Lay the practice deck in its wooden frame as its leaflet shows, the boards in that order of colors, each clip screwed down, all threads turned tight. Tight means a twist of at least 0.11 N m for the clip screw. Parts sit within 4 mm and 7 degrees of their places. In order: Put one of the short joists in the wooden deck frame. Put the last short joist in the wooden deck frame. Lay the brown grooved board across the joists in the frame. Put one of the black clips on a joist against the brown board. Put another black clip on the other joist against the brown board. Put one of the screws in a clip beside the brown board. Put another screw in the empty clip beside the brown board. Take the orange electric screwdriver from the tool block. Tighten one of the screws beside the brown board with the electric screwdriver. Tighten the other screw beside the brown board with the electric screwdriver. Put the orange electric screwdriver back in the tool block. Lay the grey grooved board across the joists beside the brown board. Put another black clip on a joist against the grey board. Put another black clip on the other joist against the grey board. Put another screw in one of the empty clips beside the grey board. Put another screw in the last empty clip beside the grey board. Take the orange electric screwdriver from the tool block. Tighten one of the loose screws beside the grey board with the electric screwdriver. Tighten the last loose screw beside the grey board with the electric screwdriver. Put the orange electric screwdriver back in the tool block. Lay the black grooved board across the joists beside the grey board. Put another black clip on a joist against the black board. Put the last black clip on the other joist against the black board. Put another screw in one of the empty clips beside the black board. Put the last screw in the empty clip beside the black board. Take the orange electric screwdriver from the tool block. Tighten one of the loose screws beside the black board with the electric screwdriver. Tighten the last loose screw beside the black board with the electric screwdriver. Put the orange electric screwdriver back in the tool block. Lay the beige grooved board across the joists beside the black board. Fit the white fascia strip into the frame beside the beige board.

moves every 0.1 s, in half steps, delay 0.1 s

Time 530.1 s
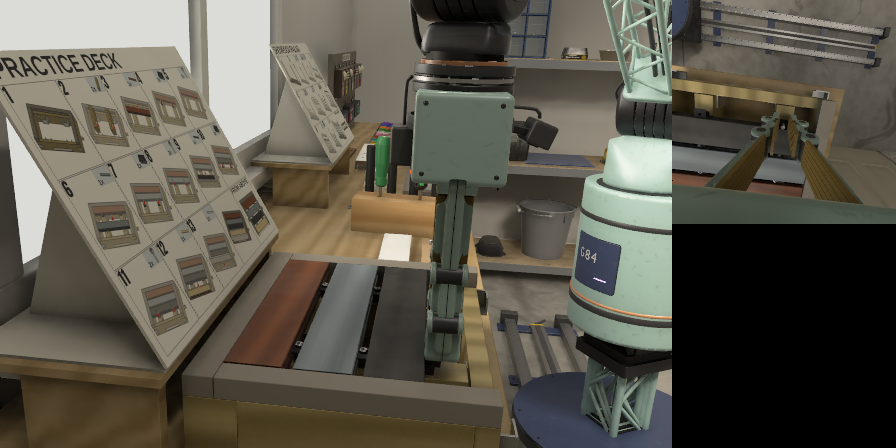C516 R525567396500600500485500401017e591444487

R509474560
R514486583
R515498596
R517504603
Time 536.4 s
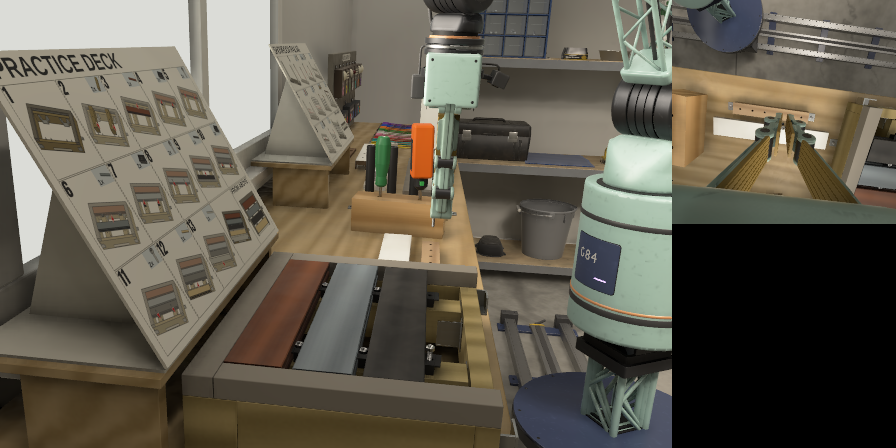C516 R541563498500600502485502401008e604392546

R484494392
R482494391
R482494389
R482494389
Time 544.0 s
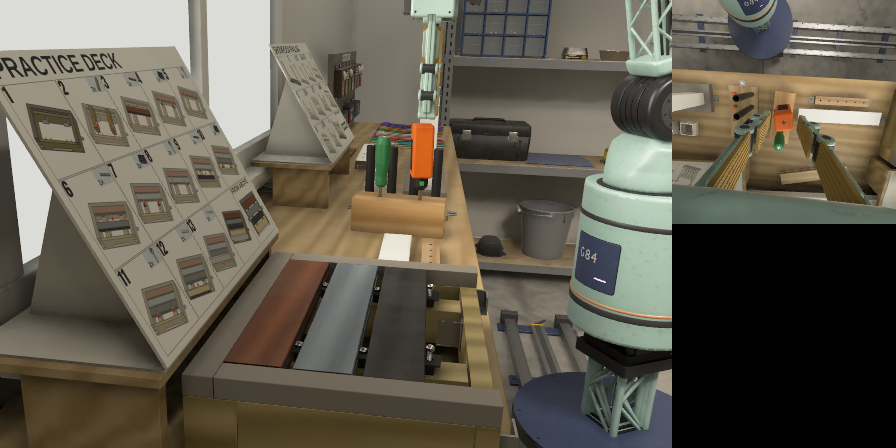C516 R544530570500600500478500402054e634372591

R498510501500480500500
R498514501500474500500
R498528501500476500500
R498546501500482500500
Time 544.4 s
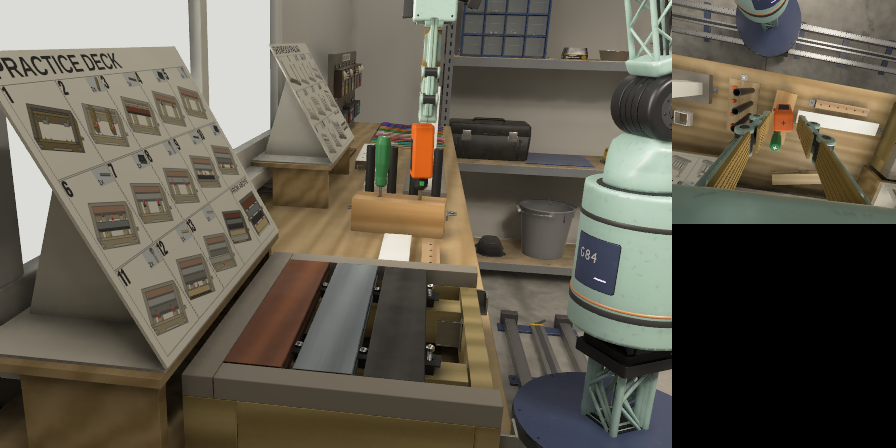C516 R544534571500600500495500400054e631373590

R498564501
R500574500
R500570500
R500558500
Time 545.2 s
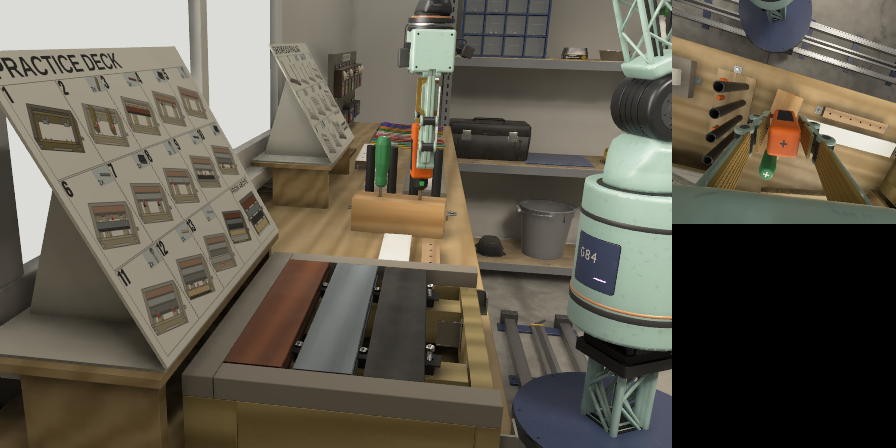C516 R543555571500600500499500400054e615378587

hold
R500498500500500500460
R500500500500500500460
R500500500500500500460
R500500500500500500460
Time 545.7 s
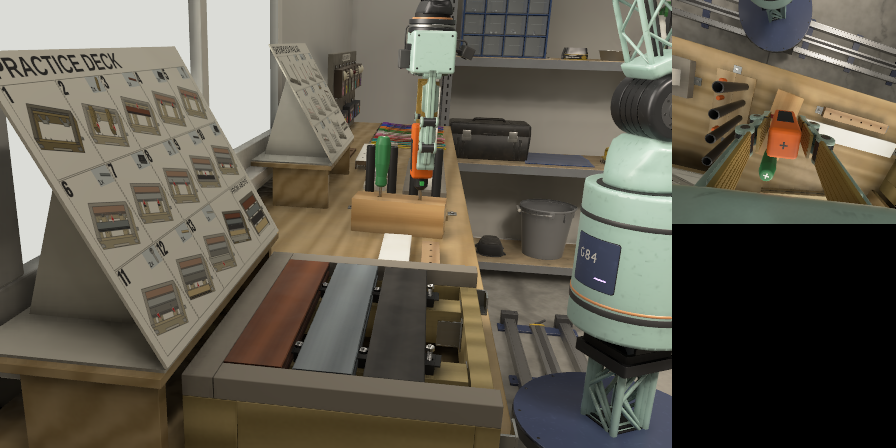C516 R543555571500600500499500400042e615378587

R500500500500500500490
R500500500500500500490
R500500500500500500490
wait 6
R500488500
R500474500
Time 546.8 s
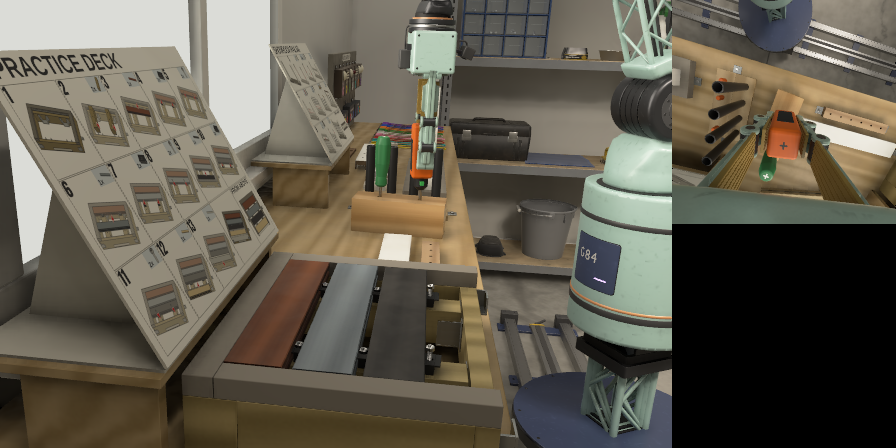C516 R543554571500600500499500400041e616378587

R500454500
R500438500
R500430500
R500432498
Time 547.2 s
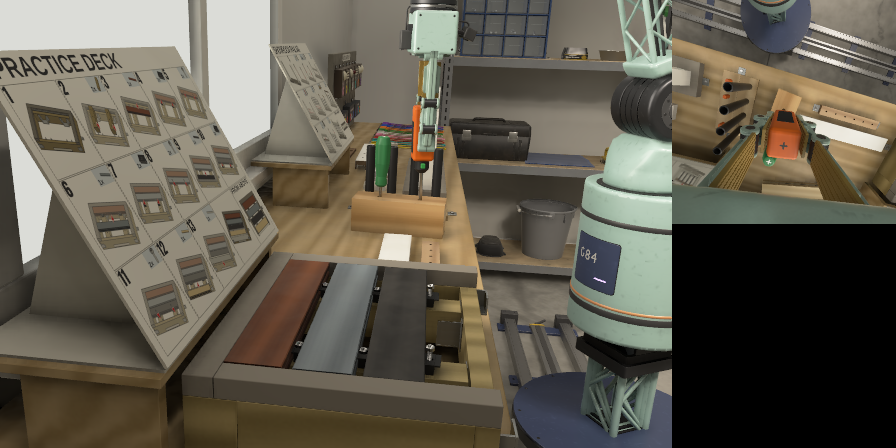C516 R543542571500600500499500400041e625374589

R500438492
R498444481
R492462453
R490476426
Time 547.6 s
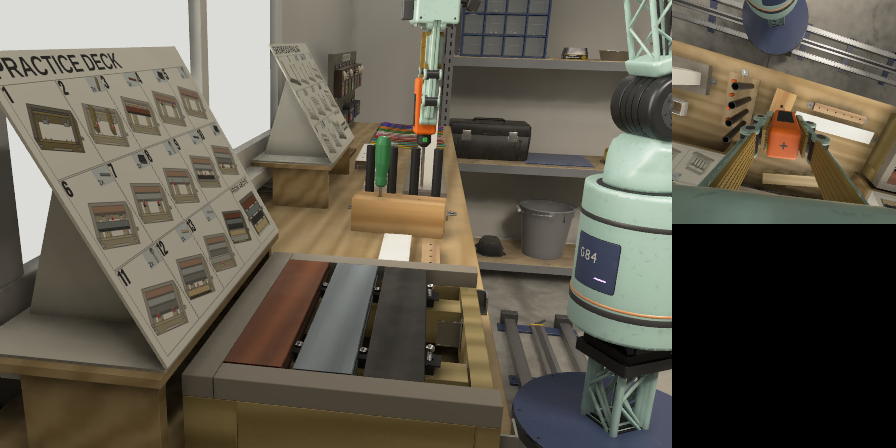C516 R543531566500600500498500400041e632372589

R487488405
R489494397
R488496393
R488496393
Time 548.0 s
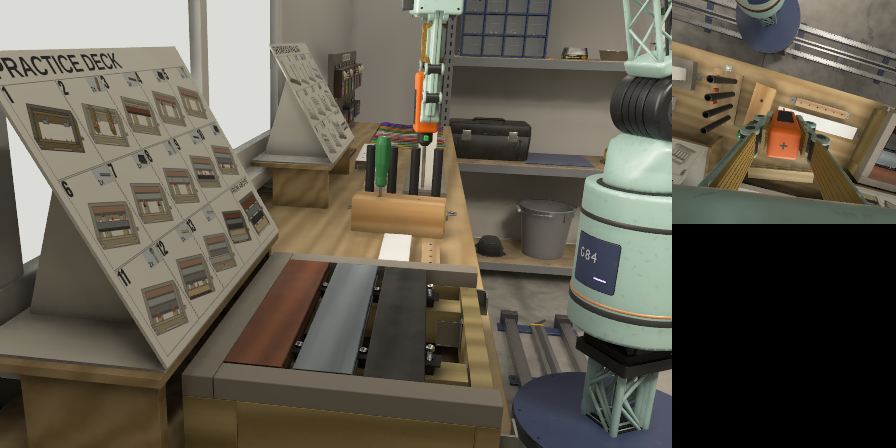C516 R540529544500600502499502400041e628375580

R488496393
R486496392
R486496392
R485496394
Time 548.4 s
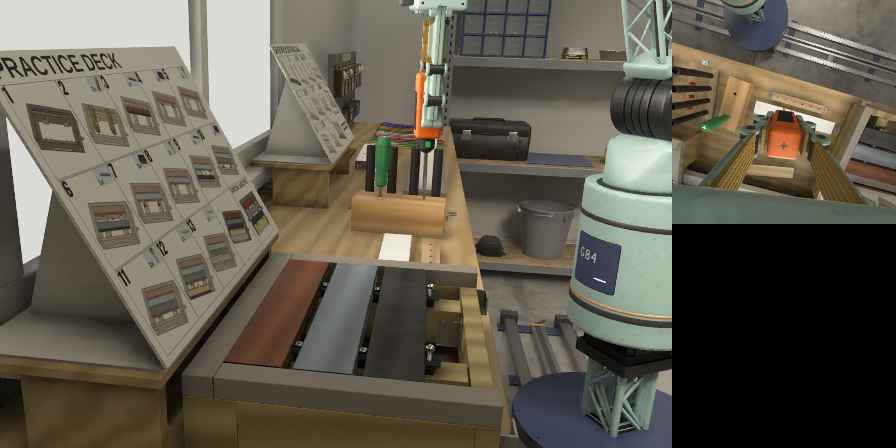C516 R537528520500600502499502400041e622378569

R487496394
R487496394
R486496392
R486496392
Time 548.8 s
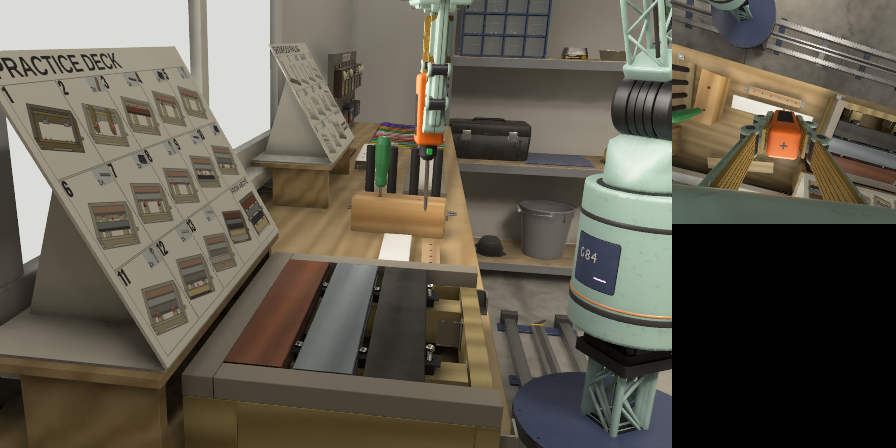C516 R535527497501600502498502400041e616383557

R486496392
R485496394
R485496394
R486496392
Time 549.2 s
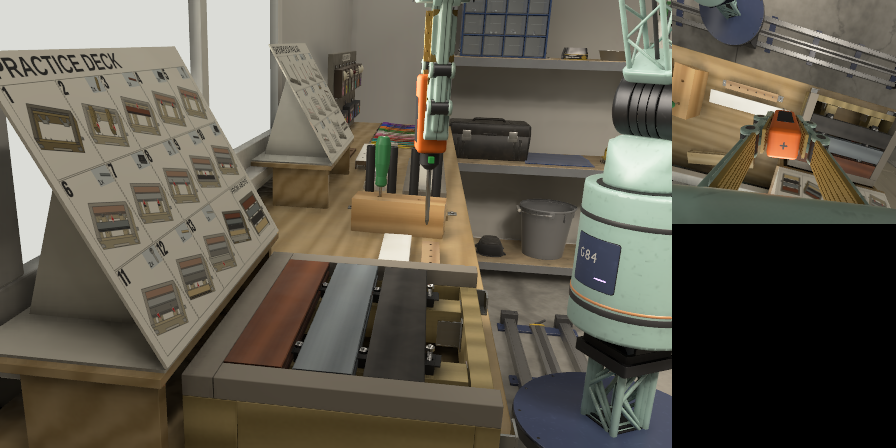C516 R532526471501600502499502400041e610390544

R488498393
R486496392
R486496392
R485496394
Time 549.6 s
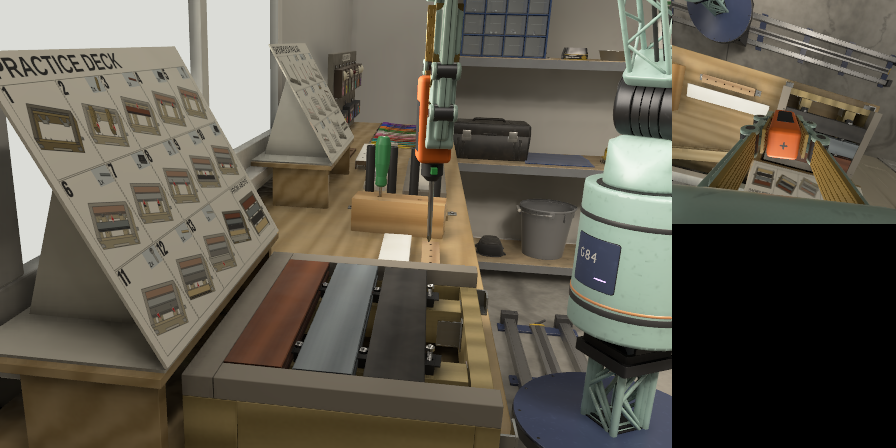C516 R529525448501600501499501400041e605399529

R486498392
R485498394
R486496392
R485496394
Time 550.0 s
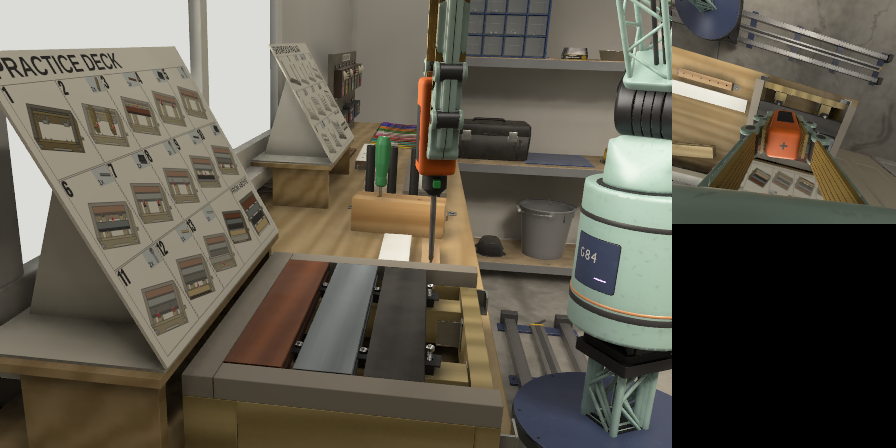C516 R526524424501600501499501400041e600412514

R486496392
R487498394
R489502403
R488506417
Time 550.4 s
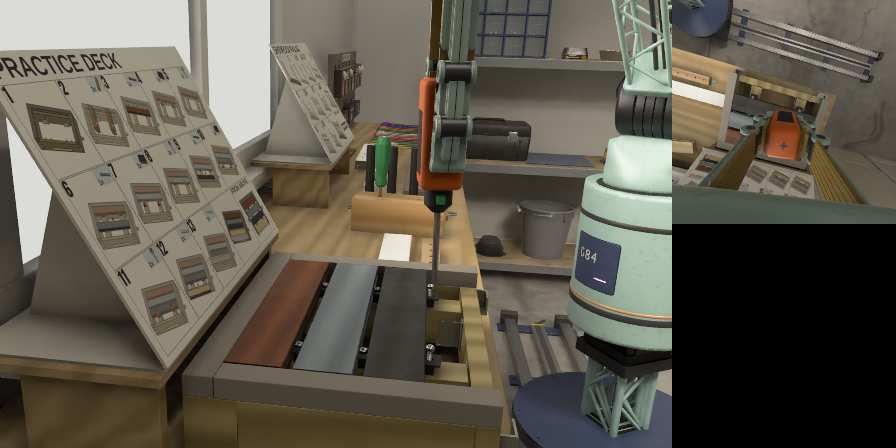C516 R524524405501600501499501400041e594429497

R491512442
R495520468
R497518487
R497512497
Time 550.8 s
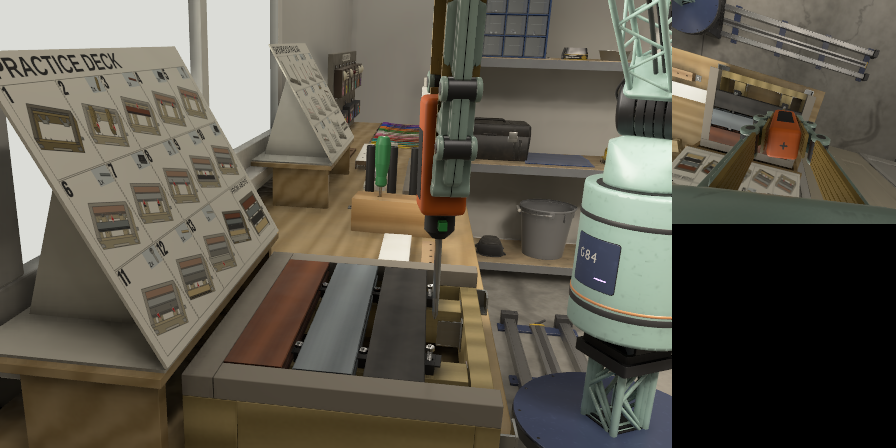C516 R522528396500600500499500400041e592438491

R500504502
R500500502
hold
hold
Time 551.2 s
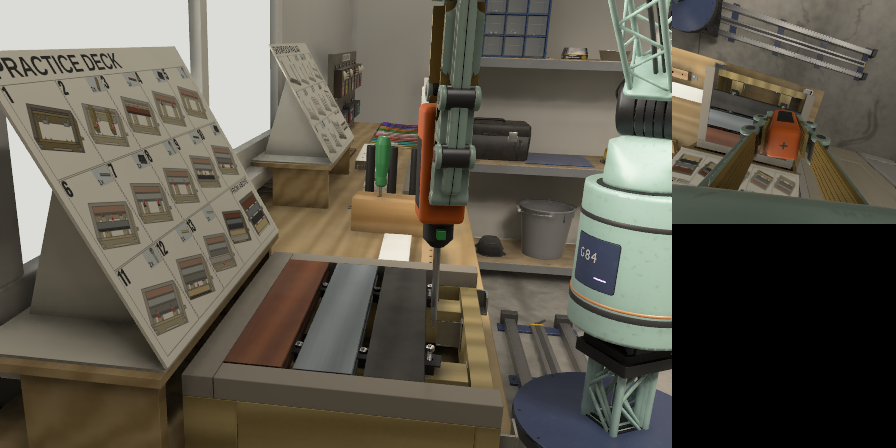C516 R522529396500600500499500400041e592437491

hold
hold
hold
R500498502
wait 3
R502504500
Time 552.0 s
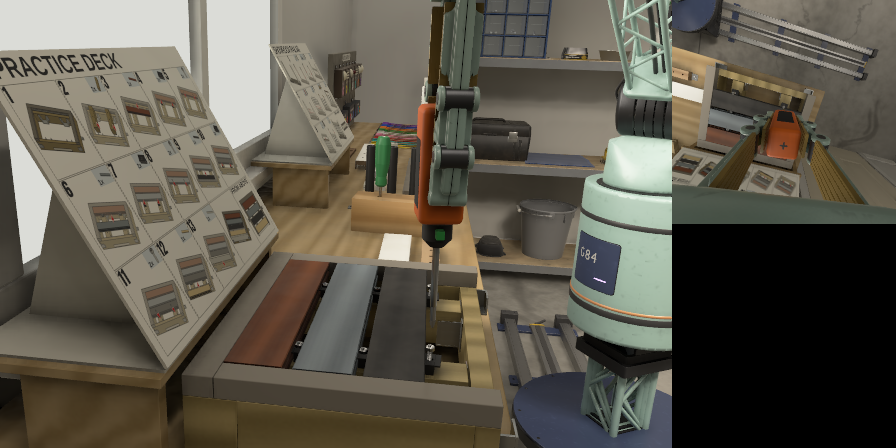C516 R522529396500600500499500400041e592437491

R501510502
R500516502
R500518502
R500518502
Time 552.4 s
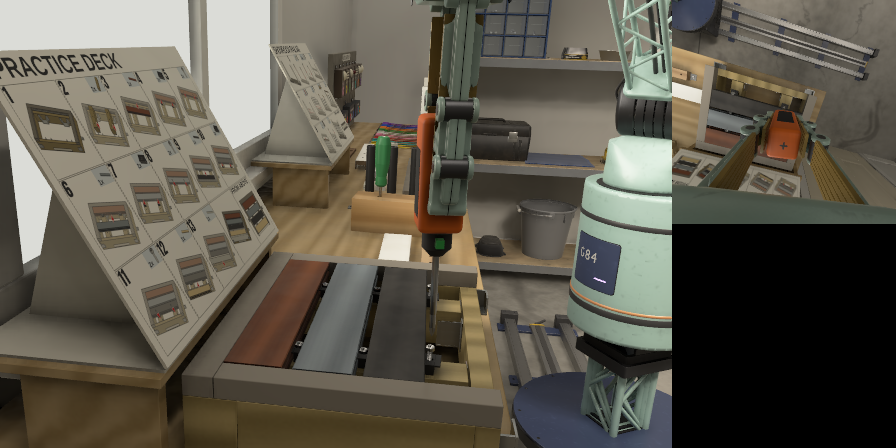C516 R522532397500600500499500400041e592437491

R500516500
R500510500
R502510500
hold
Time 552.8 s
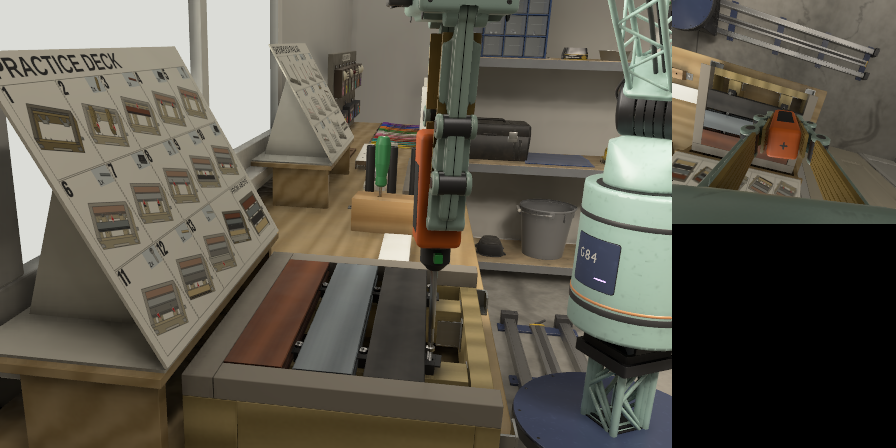C516 R522535397500600499499499400041e592437492

R500508500
hold
R500510502
hold
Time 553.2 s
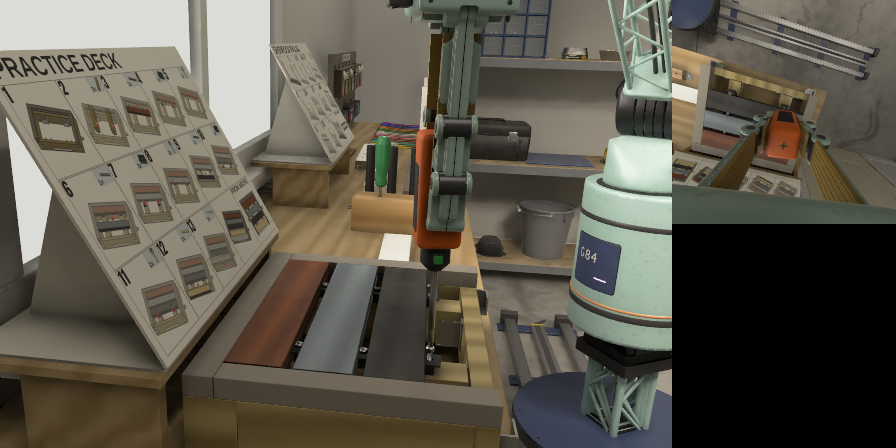C516 R522535397500600499499499400041e592437492

hold
R502510500502500500500
hold
hold
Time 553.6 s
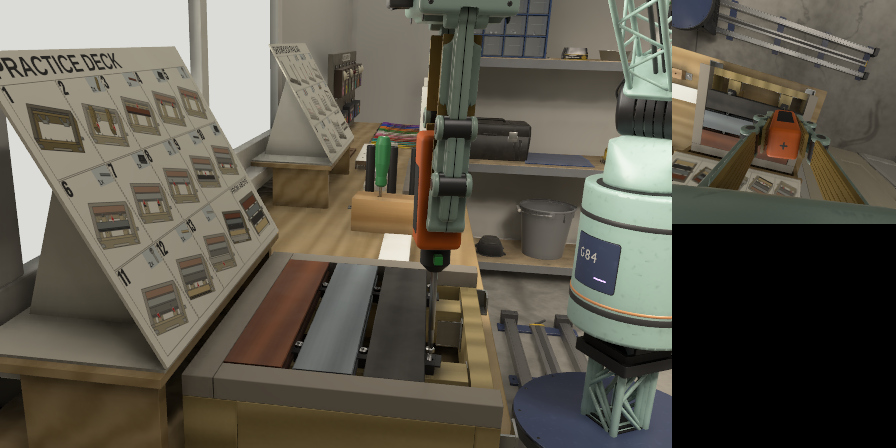C516 R522535397499600499499499400041e593437492

hold
hold
R500510502
hold
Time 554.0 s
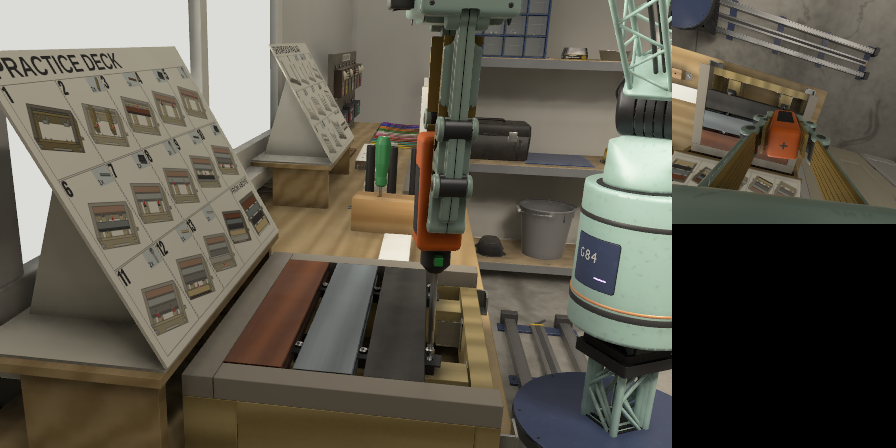C516 R522535397499600499499499400041e592437492

hold
hold
R500510500
hold
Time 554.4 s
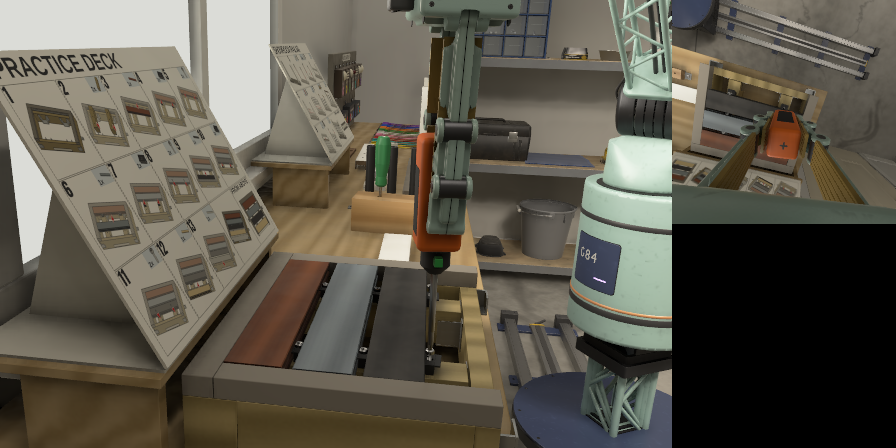C516 R522536397500600499499499400041e592437492

hold
hold
hold
hold
